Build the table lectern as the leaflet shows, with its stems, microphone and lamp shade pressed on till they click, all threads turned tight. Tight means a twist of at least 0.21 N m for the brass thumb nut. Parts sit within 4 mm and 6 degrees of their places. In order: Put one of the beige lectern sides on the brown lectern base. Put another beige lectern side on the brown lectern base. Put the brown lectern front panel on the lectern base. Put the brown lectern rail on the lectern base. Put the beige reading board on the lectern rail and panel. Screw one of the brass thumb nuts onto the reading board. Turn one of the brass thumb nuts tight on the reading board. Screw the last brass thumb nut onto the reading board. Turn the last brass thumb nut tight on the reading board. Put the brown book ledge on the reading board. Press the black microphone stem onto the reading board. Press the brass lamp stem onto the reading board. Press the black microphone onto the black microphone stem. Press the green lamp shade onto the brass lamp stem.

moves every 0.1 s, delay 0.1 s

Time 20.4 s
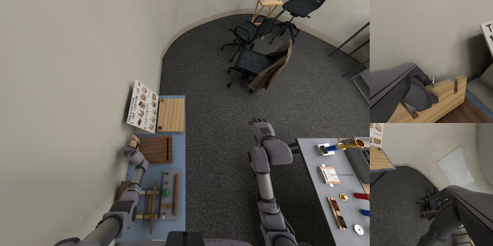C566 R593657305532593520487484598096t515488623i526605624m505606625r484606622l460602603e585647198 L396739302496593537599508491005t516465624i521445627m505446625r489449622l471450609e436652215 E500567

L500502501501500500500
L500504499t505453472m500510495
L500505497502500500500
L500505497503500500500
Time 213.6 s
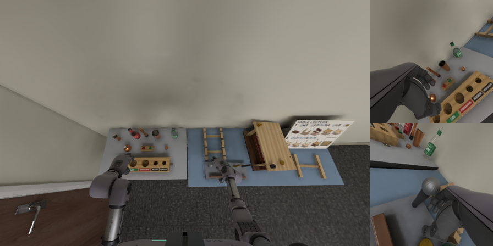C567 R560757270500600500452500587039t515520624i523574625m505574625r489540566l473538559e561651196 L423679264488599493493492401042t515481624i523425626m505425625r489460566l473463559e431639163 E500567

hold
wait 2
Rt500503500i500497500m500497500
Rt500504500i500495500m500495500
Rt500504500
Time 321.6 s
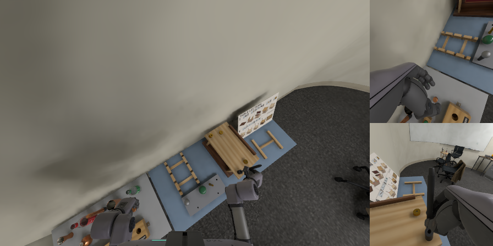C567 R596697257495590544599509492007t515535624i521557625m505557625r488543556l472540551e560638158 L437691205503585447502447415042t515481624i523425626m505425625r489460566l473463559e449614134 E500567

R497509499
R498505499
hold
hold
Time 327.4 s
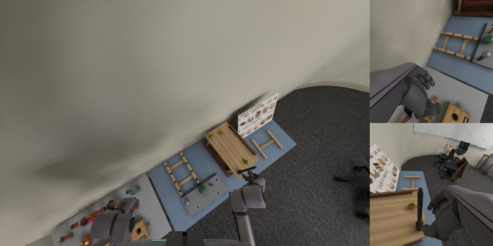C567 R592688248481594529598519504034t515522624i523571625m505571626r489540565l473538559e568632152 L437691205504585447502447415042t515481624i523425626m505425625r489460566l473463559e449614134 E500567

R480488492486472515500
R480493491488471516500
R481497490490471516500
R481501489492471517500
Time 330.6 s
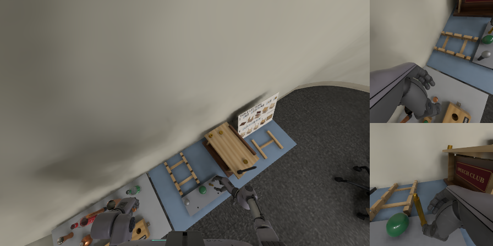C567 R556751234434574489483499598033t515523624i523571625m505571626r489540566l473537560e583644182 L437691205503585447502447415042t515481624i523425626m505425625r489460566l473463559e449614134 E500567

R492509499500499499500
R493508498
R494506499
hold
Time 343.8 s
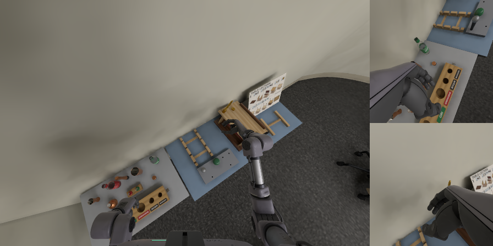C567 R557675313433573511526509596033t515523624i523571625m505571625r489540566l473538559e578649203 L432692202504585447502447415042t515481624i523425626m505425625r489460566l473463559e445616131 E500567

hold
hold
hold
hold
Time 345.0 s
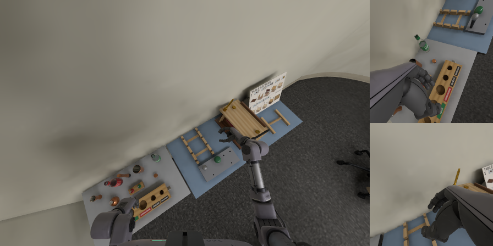C567 R560691302432574498508511599043t515518624i523576625m505575625r489540566l473538559e584648197 L438691204503585447501447415042t515481624i523425626m505425625r489460566l473463559e449615133 E500567

R491548464501488502500
R491548464502490502500
R491547465503491501500
R491547464503492501500
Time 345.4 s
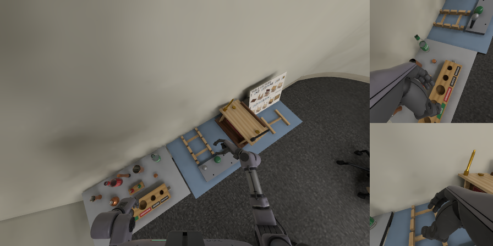C567 R556709288431572490494508599043t515518624i523576625m505576625r489540566l473538559e584648192 L438691204503585447501447415042t515481624i523425626m505425625r489460566l473463559e449615133 E500567

R491548463503494501500
R491547464504495500500
R492544467504496500500
R493538471503497499500
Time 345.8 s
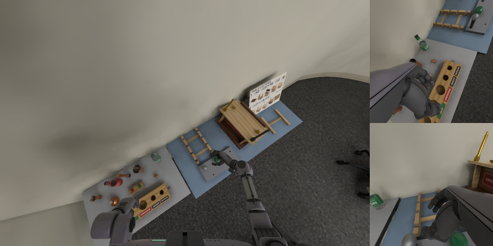C567 R552729272432572487485503599043t515518624i523576625m505576625r489540566l473538559e581648189 L437691204503585447501447415042t515481624i523425626m505425625r489460566l473463559e449615133 E500567

R494530477503499499500
R495524481502499499500
R498514489
hold
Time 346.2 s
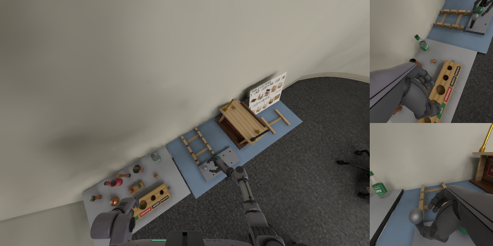C567 R550741263432573489483499599043t515518624i523576625m505576625r489540566l473538559e578649190 L438691204503585447501447415042t515481624i523425626m505425625r489460566l473463559e449615133 E500567

R500500500
hold
R499501499
R494506499
R489511498
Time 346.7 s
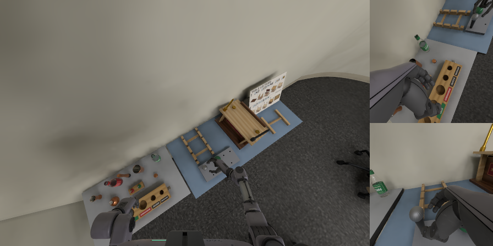C567 R549742262433573489483500598043t515518624i523576625m505576625r489540566l473538559e577649191 L438691204503585447501447415042t515481624i523425626m505425625r489460566l473463559e449615133 E500567

R486513498
R488513498500500499500
R489511498
R491509498
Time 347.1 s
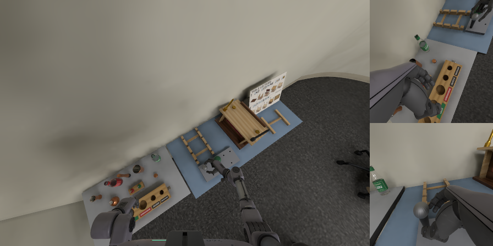C567 R544747262433573489483500599043t515518624i523576625m505576625r489540566l473538559e574650194 L438691204503585447501447415042t515481624i523425626m505425625r489460566l473463559e449615133 E500567

R494507499
R495506499
R497503499
hold
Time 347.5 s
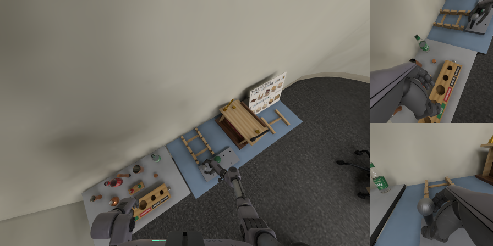C567 R541750261433573489483500599043t515518624i523576625m505576625r489540566l473538559e571651196 L438691204503585447501447415042t515481624i523425626m505425625r489460566l473463559e449615133 E500567

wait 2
R500500500
Rt500505500i500496500m500496500
Rt500506500i500495500m500495500
Rt500506500i500495500m500495500
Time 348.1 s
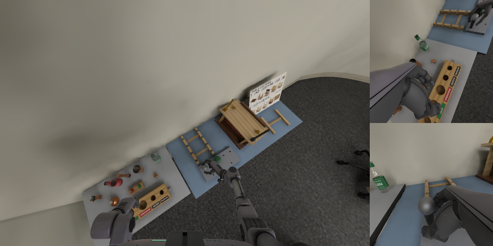C567 R541750261433573489483500599037t515521624i523573625m505573625r489540566l473538559e571651196 L438691204503585447501447415042t515481624i523425626m505425625r489460566l473463559e449615133 E500567

Rt500505500i500495500m500495500
Rt500504500i500495500m500495500
Rt500504500i499495500m500495500
Rt500504500i499495500m500495500
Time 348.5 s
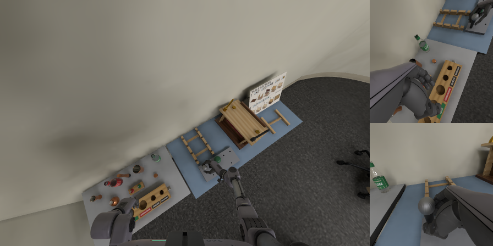C567 R541750261433573489483500599025t515527624i522567625m505567625r489540566l473538559e571651197 L438691204503585447501447415042t515481624i523425626m505425625r489460566l473463559e449615133 E500567

Rt500504500i499495500m500495500
Rt500504500i499494500m500495500
Rt500502500i499494500m500494500
Rt500505499i500497499m500498499
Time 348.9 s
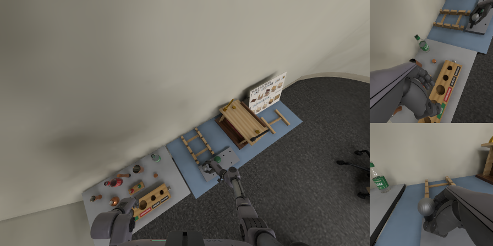C567 R541750261433573489483500599019t515529625i522563626m505562626r489540566l473538559e571651197 L438691204503585447501447415042t515481624i523425626m505425625r489460566l473463559e449615133 E500567

Rt501515496i500494498m500495497r500500497l500500498
Rt502523492i499491496m500492495
Rt503523491i499490496m500490495r500500497l500500497
R500498500t503523492i499487496m500488495r500500497
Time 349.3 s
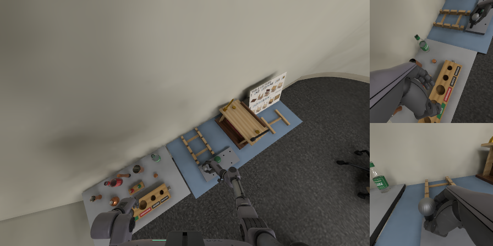C567 R541751261433574489483500598016t515532624i522562625m505562625r489540563l473538557e571651196 L438691204503585447501447415042t515481624i523425626m505425625r489460566l473463559e449615133 E500567

R500493500i499487496r500500497l500500498
R500488500l500500498
R500485500r500500497l500500498
R500483500
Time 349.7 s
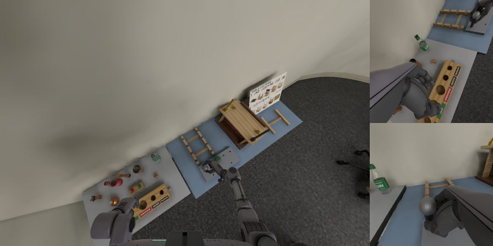C567 R541746261433574488483500598016t515531624i522562626m505562625r489540560l473538554e571650191 L438691204503585447501447415042t515481624i523425626m505425625r489460566l473463559e449615133 E500567

R500482500r500501497l500501498
R500486500
R500493500
Rr500501499l500501498
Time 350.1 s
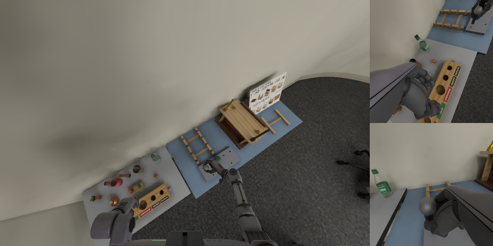C567 R541741261433574488483500598016t515531624i522562626m505562625r488541557l473539553e571649186 L438691204503585447501447415042t515481624i523425626m505425625r489460566l473463559e449615133 E500567

hold
hold
R507489504499504500500
R514476507499508499500
R522466510499511498500
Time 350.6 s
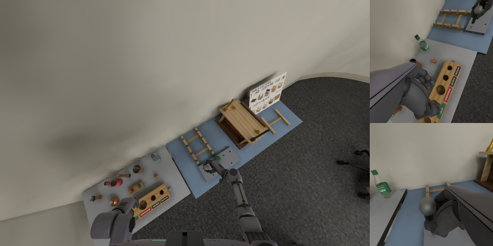C567 R543737262433574490487501599016t515531624i522562626m505562625r488542556l472539551e573648182 L437691204503585447501447415042t515481624i523425626m505425625r489460566l473463559e449615133 E500567

R525461513498513498500
R530455516498516498500
R532454516498518499500
R532454517498519499500
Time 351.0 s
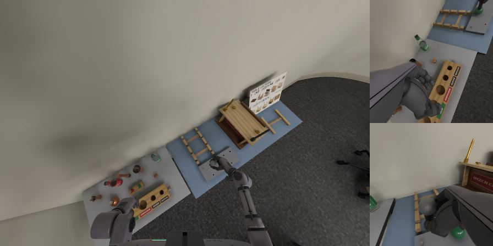C567 R555720268435576502507503600016t515531624i522562626m505562625r488542556l472539551e579643171 L437691204503585447501447415042t515481624i523425626m505425625r489460566l473463559e449615133 E500567

R531457518498518499500
R531459518498518499500
R533461517498518499500
R532463517498518499500
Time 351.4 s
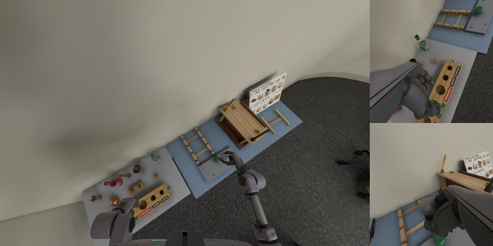C567 R568702276438577516533506594016t515531624i522562626m505562625r488542556l472539551e586639167 L438691204503585447501447415042t515481624i523425626m505425625r489460566l473463559e449615133 E500567

R533463518497519499500
R535464520497520499500
R538465521497521499500
R541464523497523499500
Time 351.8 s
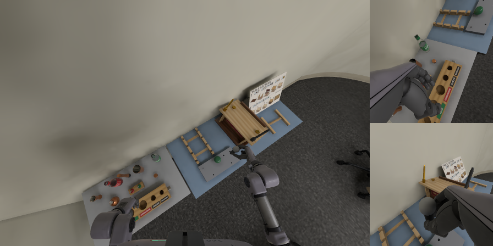C567 R583686284446579530558509581016t515531624i522562626m505562625r488542556l472539551e597635169 L437691204503585447501447415042t515481624i523425626m505425625r489460566l473463559e449615133 E500567

R543465524496524499500
R545467526496525500500
R548469527496526500500
R549473528496527500500
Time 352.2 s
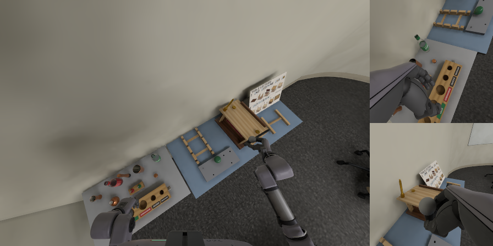C567 R602671295458580542582513556016t515531624i522562626m505562625r488542556l472539551e611631180 L438691204503585447501447415042t515481624i523425626m505425625r489460566l473463559e449615133 E500567

R551475529495529500500
R552479529495529501500
R552483529496529502500
R549492527496528502500
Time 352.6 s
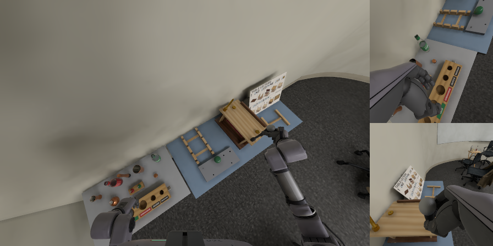C567 R624661307476583551597517518016t515531624i522562626m505562625r488542556l472539551e615631199 L438691204503585447501447415042t515481624i523425626m505425625r489460566l473463559e449615133 E500567

R541501524496525502500
R524510514497516501500
R510514505
R501515498499502500500
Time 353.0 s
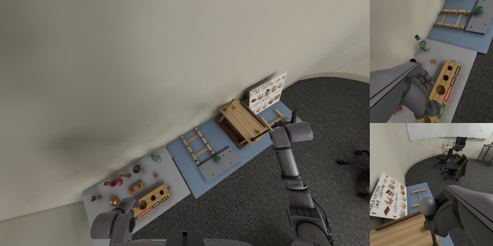C567 R638660315488584553597520490016t515531624i522562626m505562625r488542556l472539551e610635212 L438691204503585447501447415042t515481624i523425626m505425625r489460566l473463559e449615133 E500567

R499510498
R499506499
R500502500
hold
